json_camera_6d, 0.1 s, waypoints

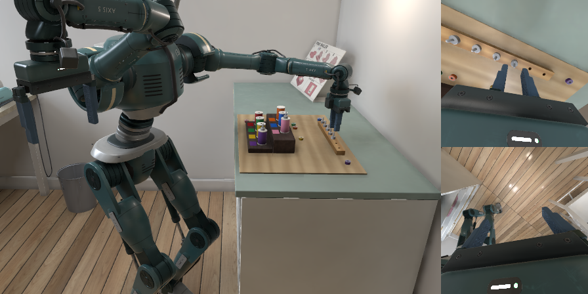R -283 -38 661, 0 92 40, -59 33 -74, 110. L 440 -79 1403, 0 92 40, 15 39 -91, 29. Base. Camera 568, 0 -92 -40
{"right": {"position": [-0.283, -0.038, 0.661], "rotation": [0.810, 0.233, -0.538, -0.586, 0.327, -0.741], "gripper": 0.110}, "left": {"position": [0.440, -0.079, 1.403], "rotation": [0.989, -0.059, 0.134, 0.147, 0.394, -0.907], "gripper": 0.029}, "base": [0.000, 0.000, 0.000]}

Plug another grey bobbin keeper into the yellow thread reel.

{"right": {"position": [-0.283, -0.038, 0.661], "rotation": [0.810, 0.233, -0.538, -0.586, 0.327, -0.741], "gripper": 0.110}, "left": {"position": [0.440, -0.076, 1.405], "rotation": [0.990, -0.061, 0.130, 0.144, 0.394, -0.908], "gripper": 0.029}, "base": [0.000, 0.000, -0.001]}
